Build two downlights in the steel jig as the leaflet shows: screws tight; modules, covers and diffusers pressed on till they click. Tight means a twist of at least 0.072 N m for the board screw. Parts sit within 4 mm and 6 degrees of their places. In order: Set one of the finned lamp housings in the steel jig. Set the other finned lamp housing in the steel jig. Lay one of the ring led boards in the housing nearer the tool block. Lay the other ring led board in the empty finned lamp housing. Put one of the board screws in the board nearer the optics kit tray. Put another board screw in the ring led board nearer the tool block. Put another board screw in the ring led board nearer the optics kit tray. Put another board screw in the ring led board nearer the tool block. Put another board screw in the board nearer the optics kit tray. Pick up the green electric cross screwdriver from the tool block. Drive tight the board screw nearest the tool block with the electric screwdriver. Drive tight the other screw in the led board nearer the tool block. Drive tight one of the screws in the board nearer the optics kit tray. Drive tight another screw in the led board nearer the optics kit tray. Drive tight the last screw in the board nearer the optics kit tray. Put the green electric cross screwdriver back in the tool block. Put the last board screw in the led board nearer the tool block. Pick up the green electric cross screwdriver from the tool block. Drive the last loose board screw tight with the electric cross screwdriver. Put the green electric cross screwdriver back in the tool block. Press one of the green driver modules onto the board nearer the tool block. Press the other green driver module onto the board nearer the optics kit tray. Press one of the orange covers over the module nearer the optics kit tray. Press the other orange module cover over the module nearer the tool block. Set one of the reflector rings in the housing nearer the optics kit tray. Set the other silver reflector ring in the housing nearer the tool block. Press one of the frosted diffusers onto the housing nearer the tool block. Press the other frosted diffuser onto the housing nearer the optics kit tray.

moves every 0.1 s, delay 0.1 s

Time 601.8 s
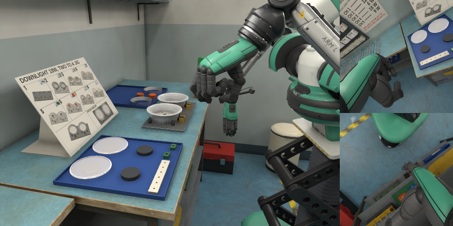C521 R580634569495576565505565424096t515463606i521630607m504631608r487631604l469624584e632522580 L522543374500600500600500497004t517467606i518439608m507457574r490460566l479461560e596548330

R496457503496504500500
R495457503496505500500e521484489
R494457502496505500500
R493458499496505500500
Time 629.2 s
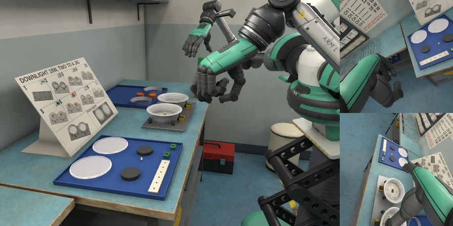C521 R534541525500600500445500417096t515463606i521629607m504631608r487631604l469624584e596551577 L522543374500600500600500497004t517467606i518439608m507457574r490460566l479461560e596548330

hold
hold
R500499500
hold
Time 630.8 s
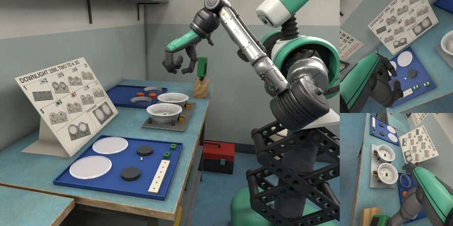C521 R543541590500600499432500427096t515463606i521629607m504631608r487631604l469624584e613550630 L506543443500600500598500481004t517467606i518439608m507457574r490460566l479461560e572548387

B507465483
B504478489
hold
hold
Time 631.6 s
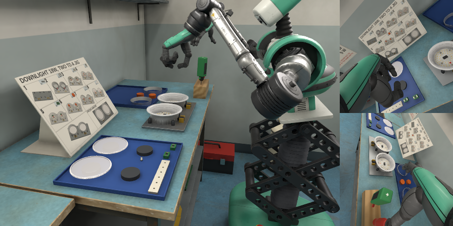C521 R548541610500600500428500431096t515463606i521629607m504631608r487631604l469624584e621550647 L503543465500600500597500476004t517467606i518439608m507457574r490460566l479461560e566548406

hold
hold
hold
hold
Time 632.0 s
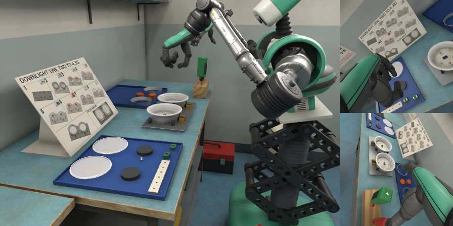C521 R548541610500600500428500431096t515463606i521629607m504631608r487631604l469624584e621550647 L504543465500600500597500476004t517467606i518439608m507457574r490460566l479461560e566548406

L499501500
L495509493502501499500t500502500i500498500
L491518486504502499500
L488523482505503498500e541470478
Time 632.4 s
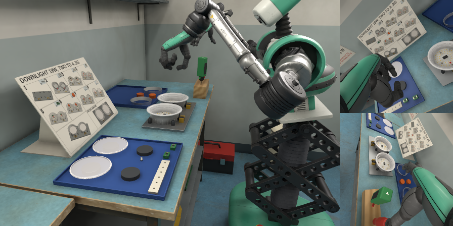C521 R548541610500600499428500431096t515463606i521629607m504631608r487631604l469624584e621550647 L502545463501600502597499475005t517468606i518438608m507457574r490460566l479461560e568548405

L487524483505503498500e544447482
L486523483505502499500e537447490
L483529479507503499500
L479536472508504498500
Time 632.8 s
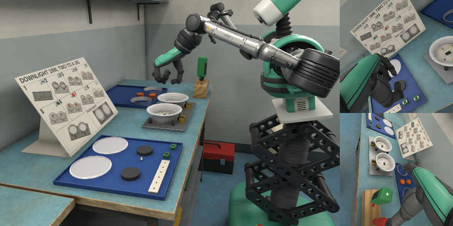C521 R548541610500600499428500431096t515463606i521629607m504631608r487631604l469624584e621550647 L498554457504600508596498471007t517469606i518437608m507457574r490460566l479461560e584532398

L476541468509504497500
L476542468509504497500
L477542470509504498500
L477541470508504498500
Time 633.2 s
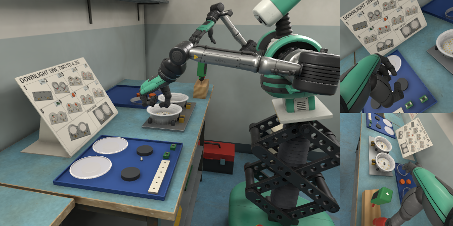C521 R548541610500600499428500431096t515463606i521629607m504631608r487631604l469624584e621550647 L488570445509598520594498465007t517469606i518437608m507457574r490460566l479461560e585531398

L477541470508504497500
L477542470508504497500
L479543473507504498500
L482542477506503498500
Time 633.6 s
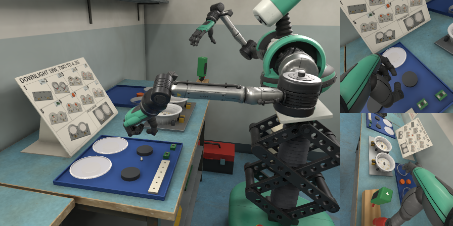C521 R548541610500600499428500431096t515463606i521629607m504631608r487631604l469624584e621550647 L478590432515593532591500459007t517469606i518437608m507457574r490460566l479461560e576545400

L489537485504502498500
L494530493
L498518497500500500500
L500507499
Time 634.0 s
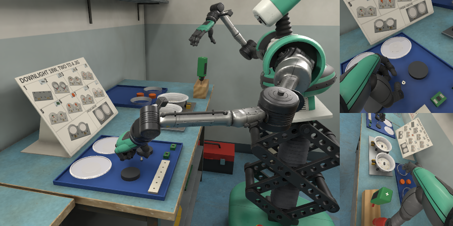C521 R548541610500600499428500431096t515463606i521629607m504631608r487631604l469624584e621550647 L473605426518591537590500456007t517469606i518437608m507457574r490460566l479461560e568557407

hold
hold
hold
L503502505t500499500i500501500
L505505510
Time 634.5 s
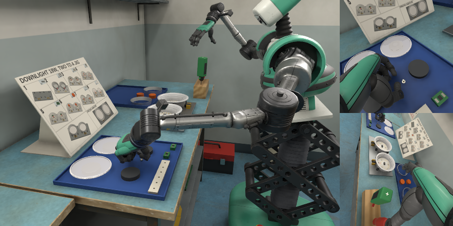C521 R548541610500600499428500431096t515463606i521629607m504631608r487631604l469624584e621550647 L473605426518591537590500456007t517469606i518437608m507457574r490460566l479461560e568558407

L505508509
L503509505
L501508502
L500506501
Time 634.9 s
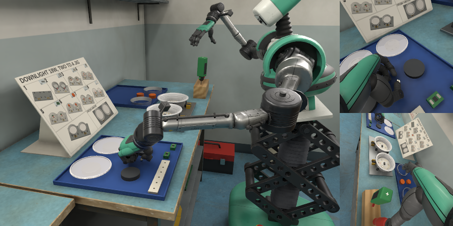C521 R548541610500600499428500431096t515463606i521629607m504631608r487631604l469624584e621550647 L475608429518591537590500456006t517468606i518438608m507457574r490460566l479461560e570558406

L500503500
hold
hold
L501500500
L501500501
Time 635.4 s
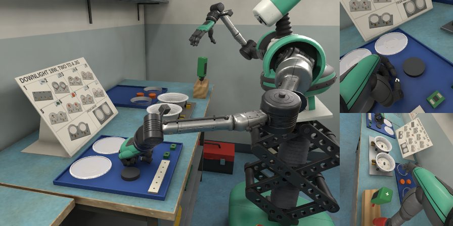C521 R548541610500600499428500431096t515463606i521629607m504631608r487631604l469624584e621550647 L475610430518591537590500456006t517468606i518438608m507457574r490460566l479461560e570559406

hold
L501499500
hold
hold
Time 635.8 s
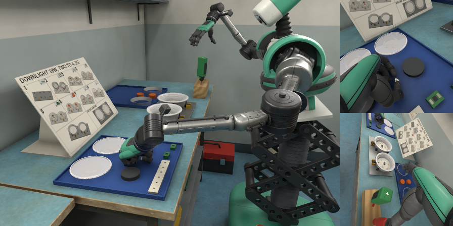C521 R548541610500600499428500431096t515463606i521629607m504631608r487631604l469624584e621550647 L475610430518591537590500456006t517468606i518438608m507457574r490460566l479461560e570559406

Lt500498500i500503499
Lt500496500i500506500
Li501505500
Lt500497500i501505500
Lt500498500i501505500
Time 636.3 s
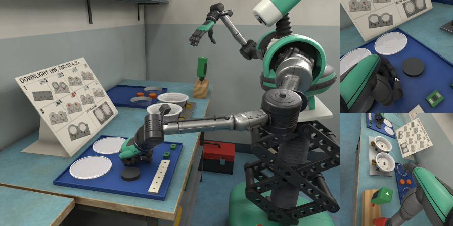C521 R548541610500600499428500431096t515463606i521629607m504631608r487631604l469624584e621550647 L475610430518591537590500456001t517465606i518442608m507457574r490460566l479461560e570559406

Li500505500
Lt500502499i500501499
Lt500500498i500501498m500500498r500500498l500499498
Lm500500497r500500497l500500498
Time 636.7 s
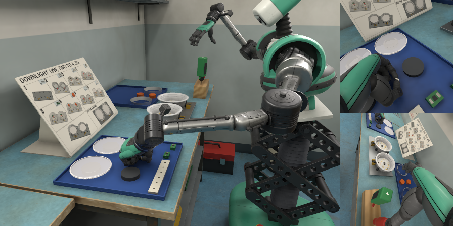C521 R548541610500600499428500431096t515463606i521629607m504631608r487631604l469624584e621550647 L475610430518591537590500456000t517465607i519446609m507457574r490460566l479461560e570559406

Lt500497499i500503499m500500497l500500497
Lm500500497r500500497l500500498
Lm500500497r500499498l500499498
hold
